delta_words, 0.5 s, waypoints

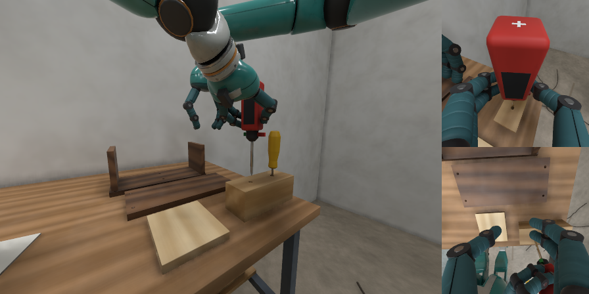R -38 -8 410, 0 100 0, 83 0 56, 44, tips 0 -31 146, 12 30 146, -12 30 147. L 72 -17 346, 47 50 73, 84 0 -54, 35, tips 0 26 145, 12 -27 147, -12 -27 146. Base. Camera 208, 0 14 99, 100 0 0

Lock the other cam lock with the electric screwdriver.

R down 1 open 1t500499500i500500500m500500500 L left 78 up 24 near 55 tipnear 22 ccw 16 tipright 19 close 15t500464482i500530488m500529489 B500500500
